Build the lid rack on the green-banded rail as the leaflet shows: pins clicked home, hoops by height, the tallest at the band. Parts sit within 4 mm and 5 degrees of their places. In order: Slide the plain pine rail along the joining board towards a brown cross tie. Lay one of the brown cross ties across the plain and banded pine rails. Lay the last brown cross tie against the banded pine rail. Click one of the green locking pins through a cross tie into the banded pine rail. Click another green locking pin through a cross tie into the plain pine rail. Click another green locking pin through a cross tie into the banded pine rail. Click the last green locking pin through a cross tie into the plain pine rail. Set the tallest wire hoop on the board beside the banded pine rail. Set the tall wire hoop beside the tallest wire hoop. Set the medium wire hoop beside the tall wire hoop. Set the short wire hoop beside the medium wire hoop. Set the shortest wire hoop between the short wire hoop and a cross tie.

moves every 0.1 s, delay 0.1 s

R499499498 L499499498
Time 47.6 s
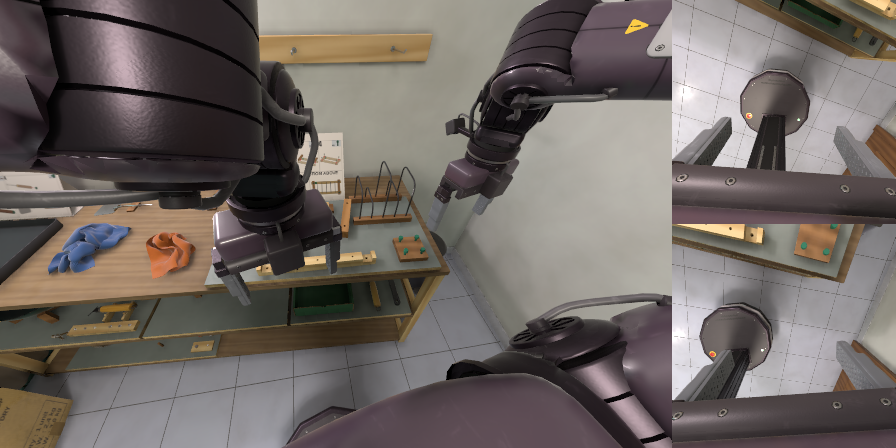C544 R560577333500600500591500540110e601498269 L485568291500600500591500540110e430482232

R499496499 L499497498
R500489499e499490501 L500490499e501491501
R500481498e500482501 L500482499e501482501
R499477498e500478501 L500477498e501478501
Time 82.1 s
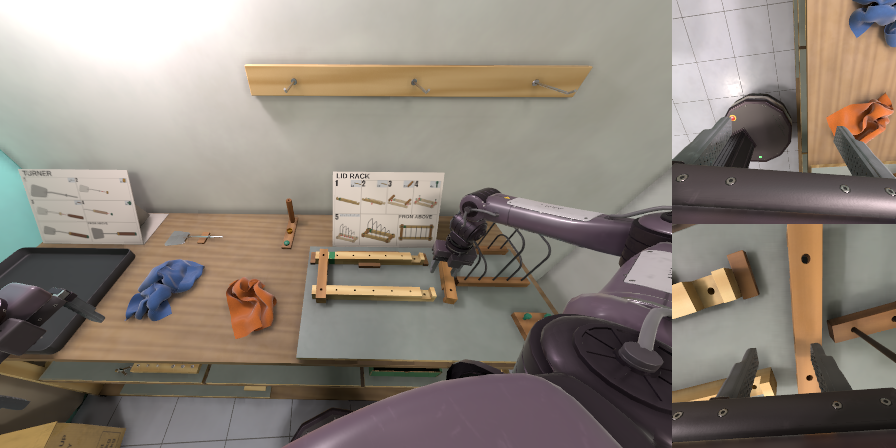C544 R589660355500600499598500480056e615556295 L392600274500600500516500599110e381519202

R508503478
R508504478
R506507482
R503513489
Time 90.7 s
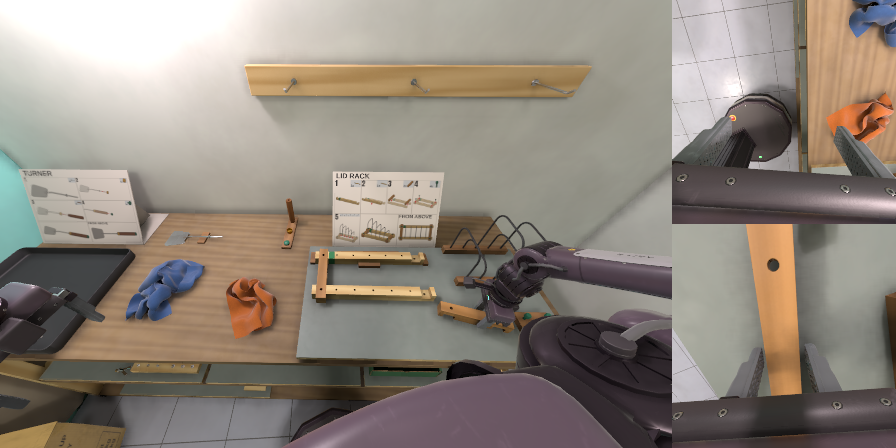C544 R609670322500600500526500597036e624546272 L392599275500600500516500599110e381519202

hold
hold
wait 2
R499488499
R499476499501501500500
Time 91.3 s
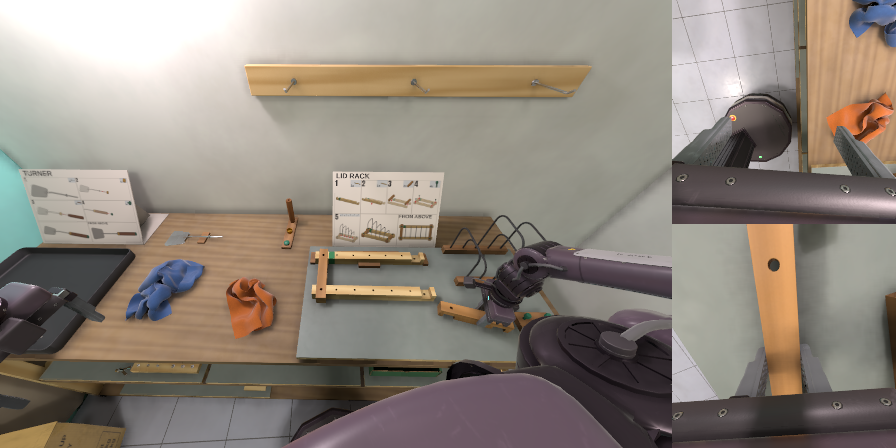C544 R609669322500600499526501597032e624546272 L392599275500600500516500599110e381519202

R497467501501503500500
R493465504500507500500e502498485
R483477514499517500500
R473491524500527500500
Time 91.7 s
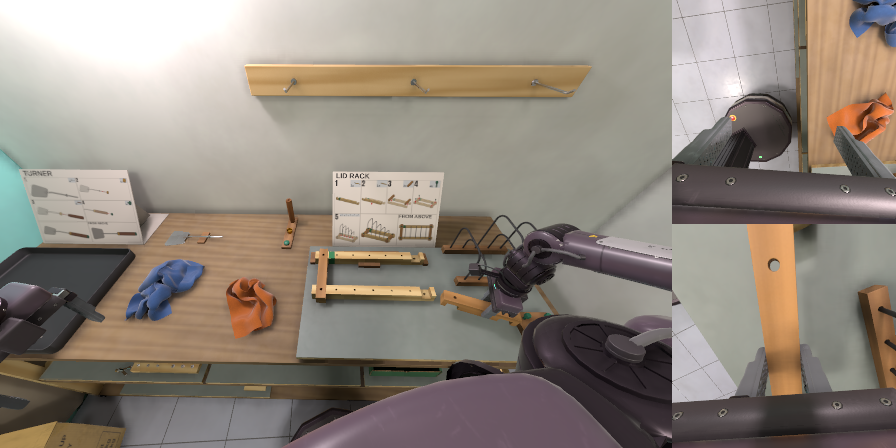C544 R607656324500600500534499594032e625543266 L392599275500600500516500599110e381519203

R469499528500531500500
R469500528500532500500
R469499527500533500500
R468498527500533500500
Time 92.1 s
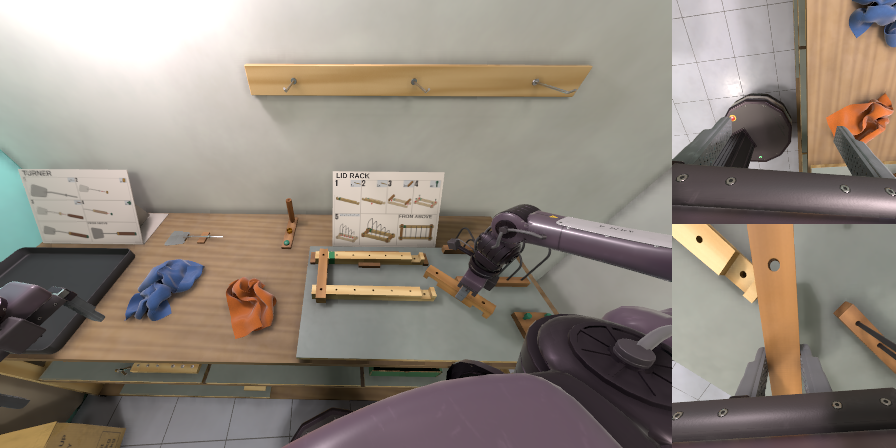C544 R593655336500600500573500568032e623549276 L392599275500600500516500599110e381519202

R468498526500532500500
R469499526501532500500
R472499524501529500500
R476499521501525500500
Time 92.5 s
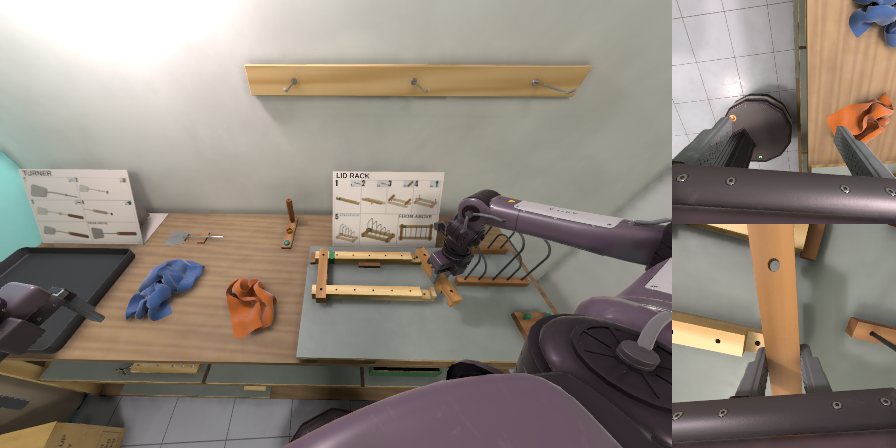C544 R580655348500600500597500525032e617554290 L392599275500600500516500599110e381519202

R482499515500519500500
R489499509500512500500
R495498504501506501500
hold
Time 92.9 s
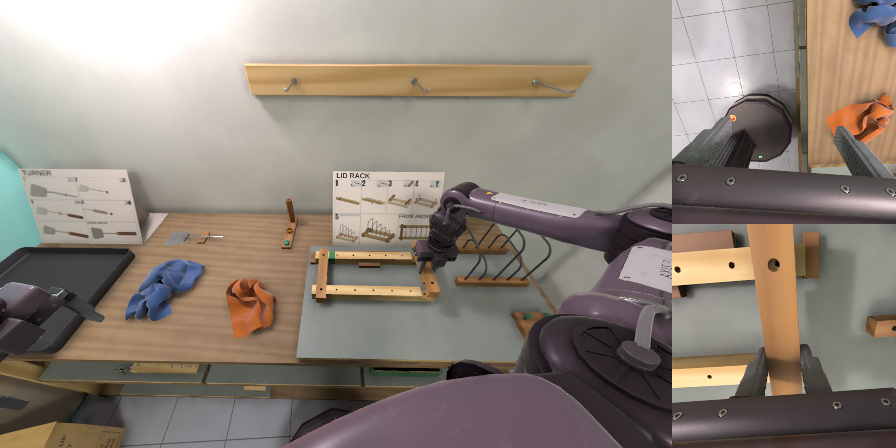C544 R573655354500600500600500501032e613557298 L392599274500600500516500599110e381519202

hold
hold
hold
hold
R499503499500501503500
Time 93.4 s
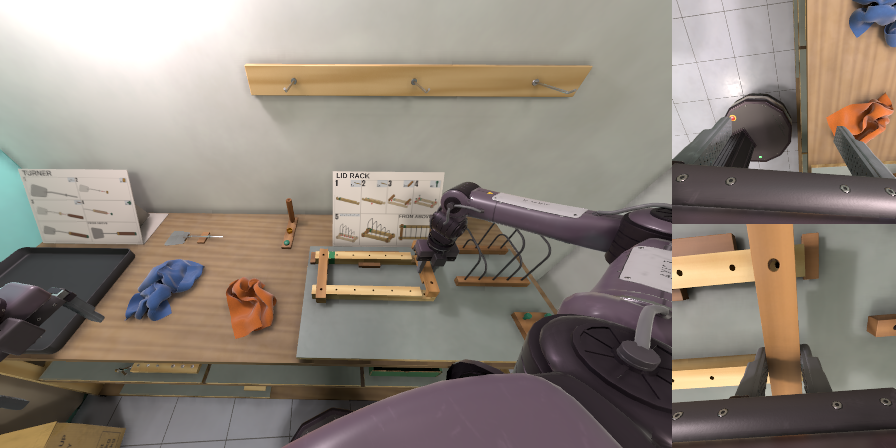C544 R573655354500600500600500500032e613557298 L392599275500600500516500599110e381519202

R499508499500501506500
R501510498500500507500
R501509498500500506500
R500506499500500504500
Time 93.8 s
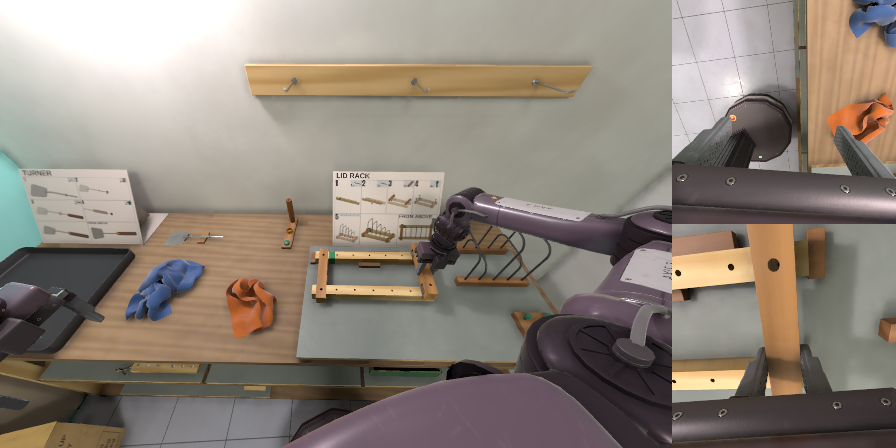C544 R573659354492600500600508499032e613557297 L392599274500600500516500599110e381519202

R500504499
R501502499
R503500498501500499500
R502502498503500495500
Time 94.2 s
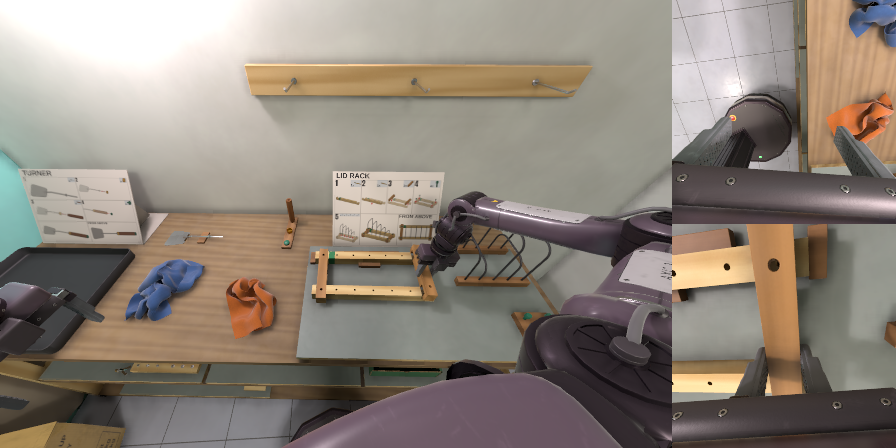C544 R573661354489599500599511499032e613557297 L392599275500600500516500599110e381519202

R499506498505500492500
R498507498506501492500
R498505499506501495500
R499502501
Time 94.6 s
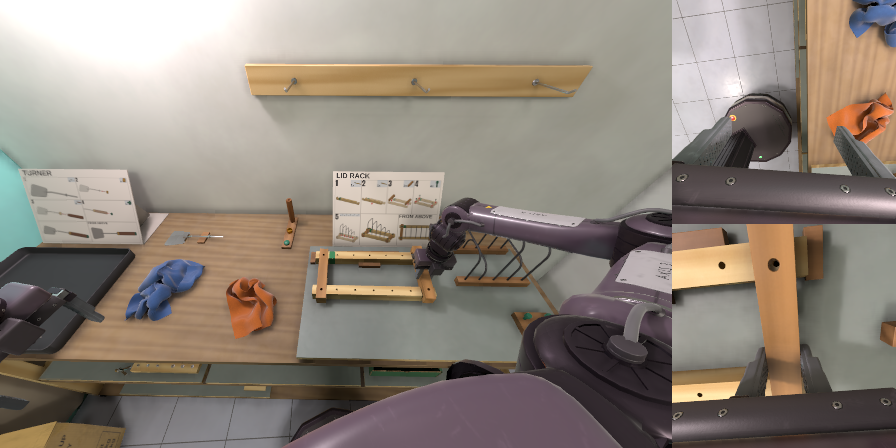C544 R573663354499600507600501499032e613558297 L392599275500600500516500599110e381519202

R499500503
R499502502500500500500e495499508
R499505500e495500507
R500505499500500500500
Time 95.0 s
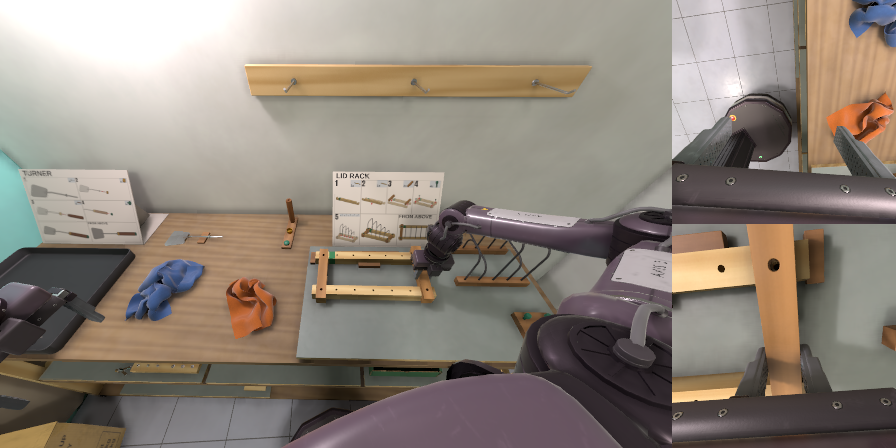C544 R573665355500600508600500499032e612558298 L392599275500600500516500599110e381519202

R500505498
R500502500
R500500501
R500501502498500500500
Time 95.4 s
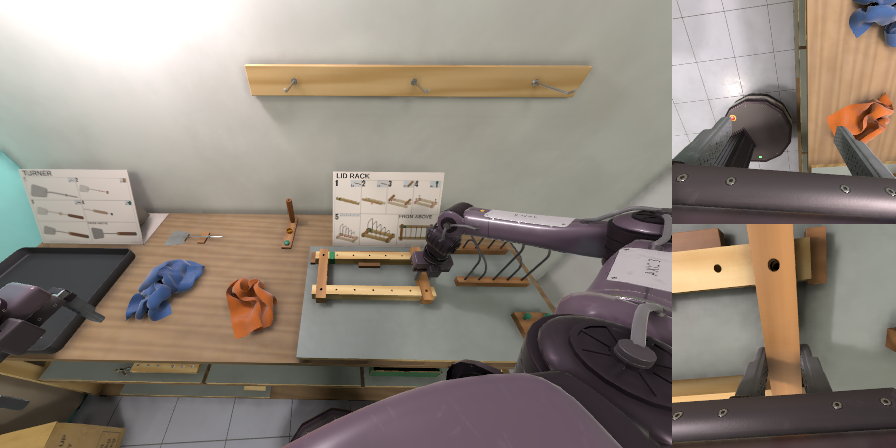C544 R573667355500600508600500499032e612558299 L392599275500600500516500599110e381519202

R500501501496500500500
hold
hold
hold
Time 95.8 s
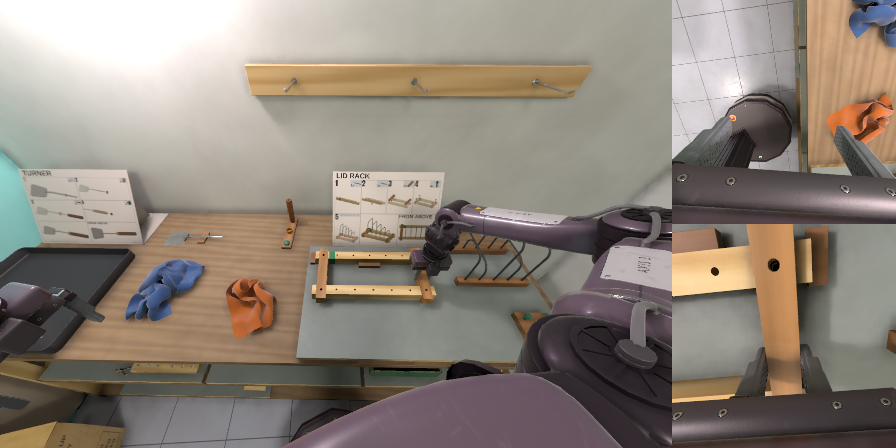C544 R573667355500600504600500499032e610559301 L392599275500600500516500599110e381519202

R500501499499500500500
R500504499498500500500
R499505499497500500500
R500505499497500500519
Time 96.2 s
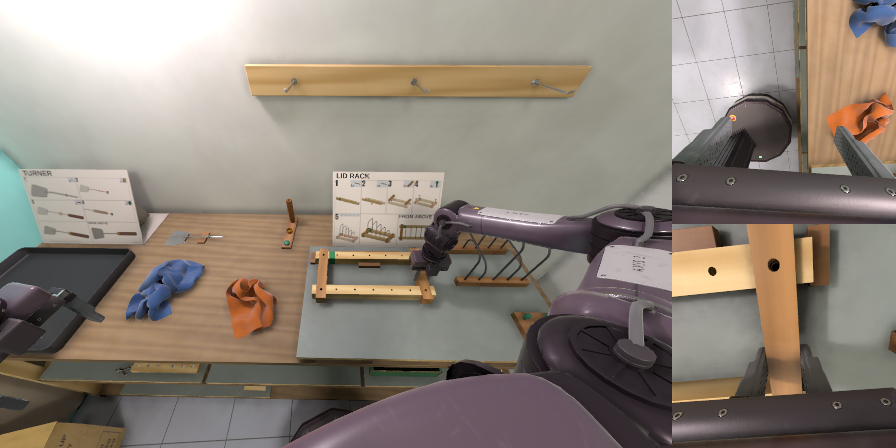C544 R573669355500600502600500499032e609560302 L392599275500600500516500599110e381519202

hold
R500501498
hold
hold
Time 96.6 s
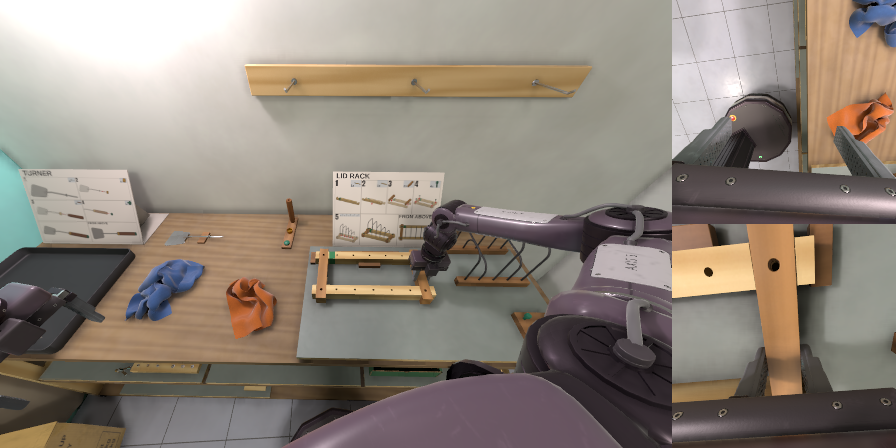C544 R573670355500600499600500499040e608561303 L392599275500600500516500599110e381519202

hold
hold
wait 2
R500488499
R501476499
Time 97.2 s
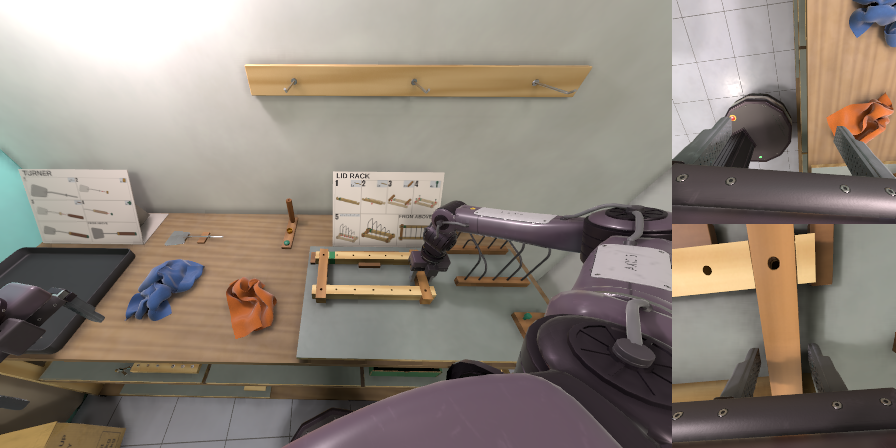C544 R573670355500600500600500499051e608561303 L392599275500600500516500599110e381519202

R504467496500497500500
R509467490500492500500
R522478480500482500500
R535492469500472500500
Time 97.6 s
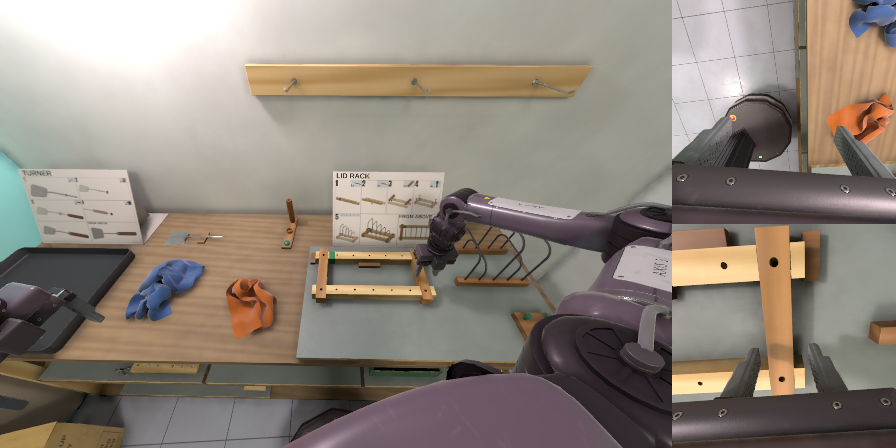C544 R575658353500600500600500505051e613557298 L392599274500600500516500599110e381519202

R542499464500469500500
R545500464500470500500
R548500467500475500500
R551500470500481500482
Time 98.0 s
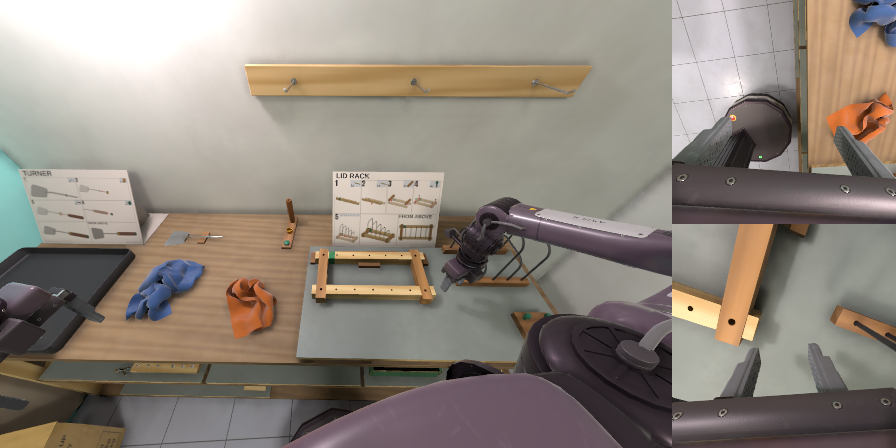C544 R592656340500600500588500547051e621551281 L392599275500600500516500599110e381519202

R554500475500488500500e506490471
R555500479500494500500e504493476
R556500481e502495483
R556500482
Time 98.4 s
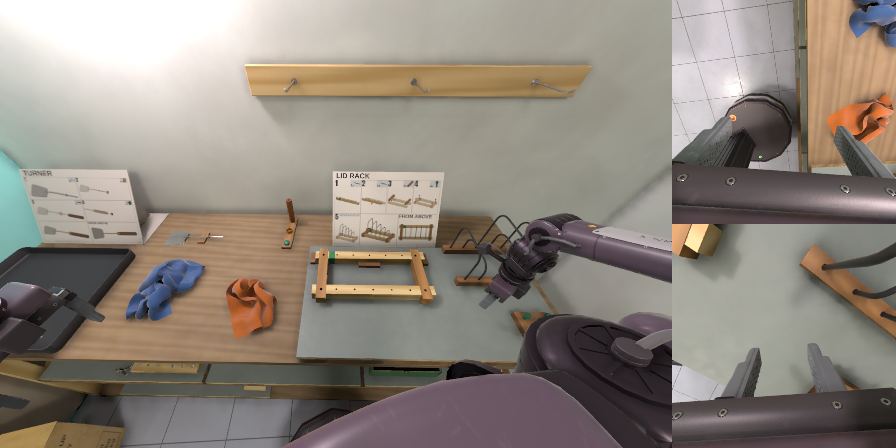C544 R616656329500600500577500564042e625545268 L392599275500600500516500599110e381519203

R551500483
R543500486
R529503490
R516505494
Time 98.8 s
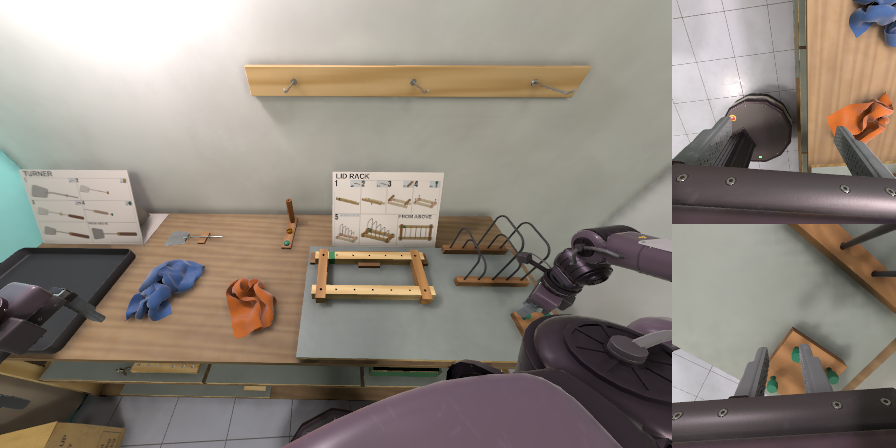C544 R638657323500600500577500564033e625543264 L392599275500600500516500599110e380519203

R506504497
hold
hold
hold
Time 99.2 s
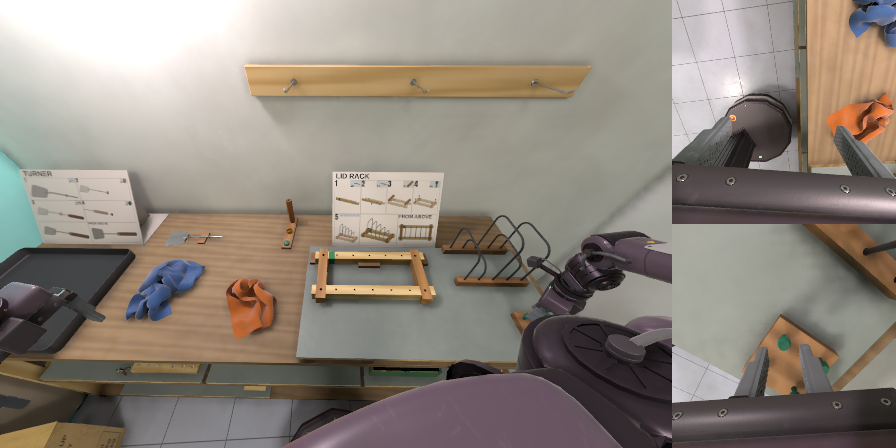C544 R643659321500600500577500564033e625543264 L392600275500600500516500599110e381519203

R499505500
R499511501
R499513501
R499510500500500500468
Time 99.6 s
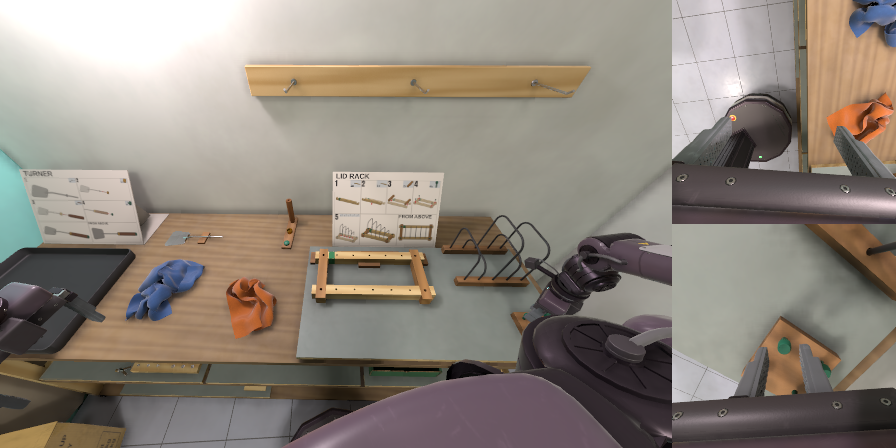C544 R643661322500600500577500564033e625544266 L392600275500600500516500599110e381519203

R499506498
hold
hold
hold
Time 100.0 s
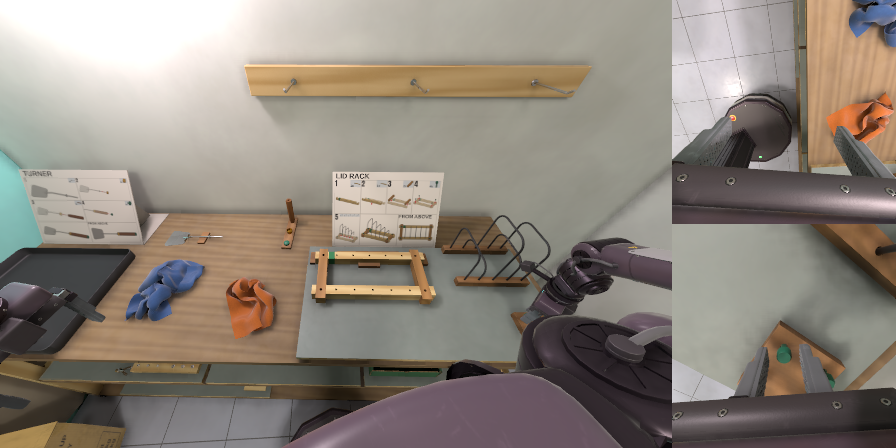C544 R642665322500600500577500564033e625545268 L392600275500600500516500599110e381519202

hold
R500497499
R500489499
R499480499
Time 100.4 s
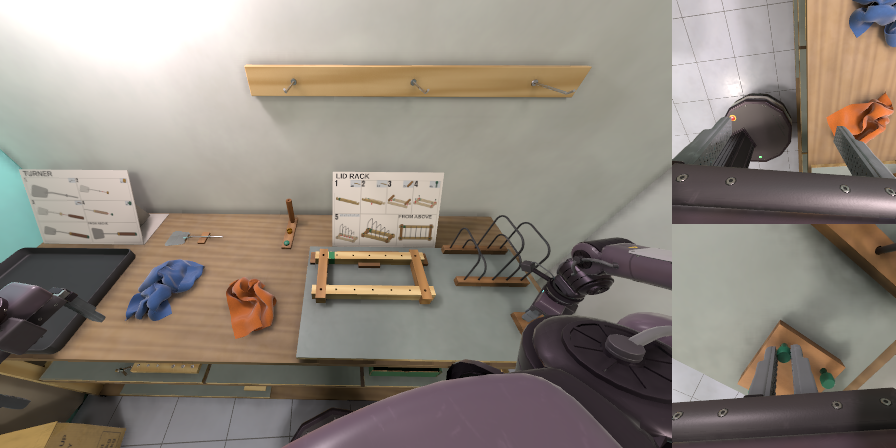C544 R643664322500600500577500564014e625545268 L392600275500600500516500599110e381519203

R498470499
R495465501e501495483
R475475508e501500491
R454488516
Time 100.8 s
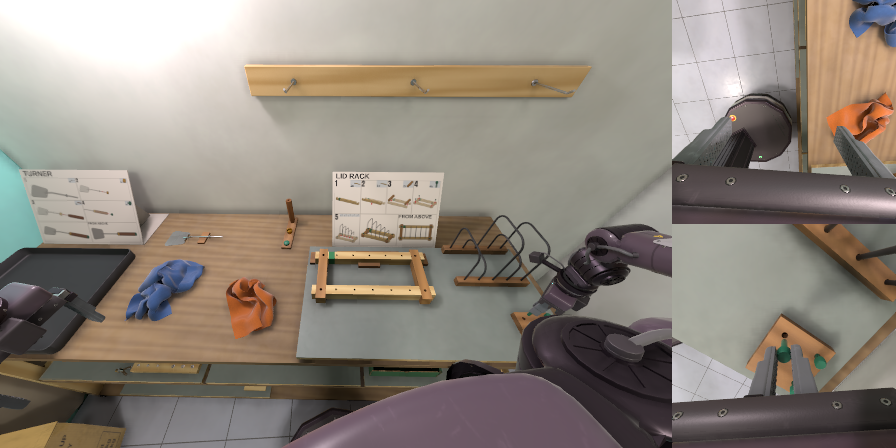C544 R642653322500600500577500564014e625542261 L392600275500600500516500599110e381519203

R444496521
R442500521
R441500521
R442500521
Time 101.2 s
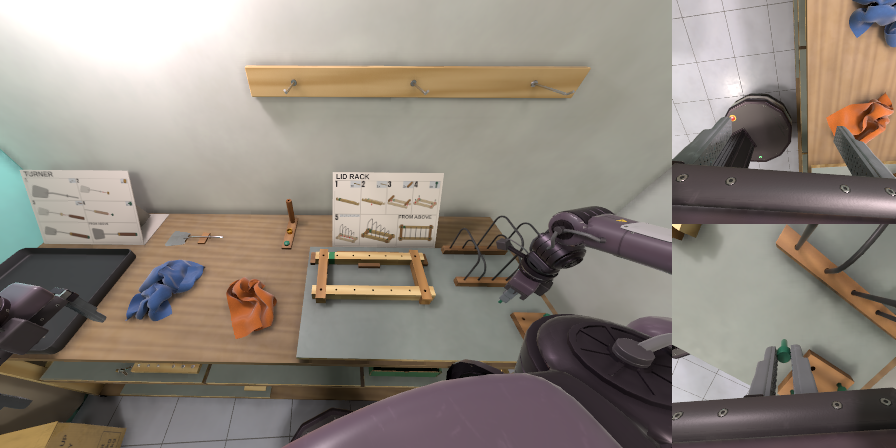C544 R619650330500600500577500564014e625544266 L392600275500600500516500599110e381519203

R443500520
R442499520
R442499520
R442500520
